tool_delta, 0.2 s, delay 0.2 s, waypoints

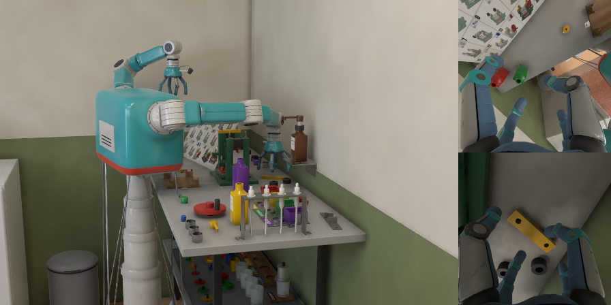R 195 603 2516, -1 100 -1, 97 0 -24, 119, tips 0 -66 123, 28 0 123, 0 66 123, -28 0 123. L -264 303 2792, -1 100 0, 47 0 -88, 38, tips 0 25 123, 63 0 123, 0 -27 123, -63 0 123. Base. Camera 646, 0 21 98, 100 0 0

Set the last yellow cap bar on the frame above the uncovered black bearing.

R498500506500500500502t500498500i500500501m500501500r499500501 L499500499500500500499i501500499m500499500r500500500 B500500500
